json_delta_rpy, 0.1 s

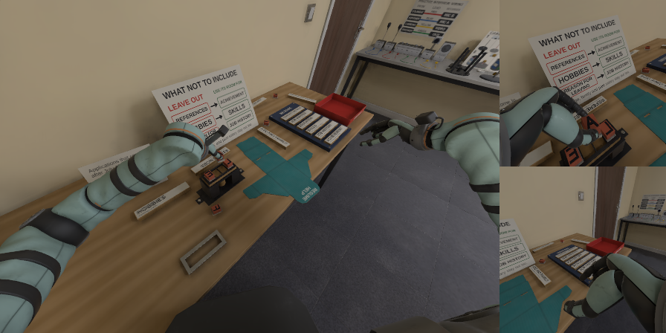R 469 -432 1038, 40 58 -71, 82 -57 -1, 27, tips 13 12 104, 13 66 106, 5 37 62. L 544 1 968, 17 -51 -85, -90 -44 8, 14, tips 13 -20 104, 13 -56 106, 6 -38 52. Base. Camera 154 -18 1343, 64 -15 -75, -19 -98 3

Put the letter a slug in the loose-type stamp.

{"right": {"grip": 0.34}, "left": {"position": {"x": 1.8, "y": -1.6, "z": -10.0}, "rotation": {"roll": 0.3, "pitch": 0.2, "yaw": 2.5}, "grip": 0.00}}
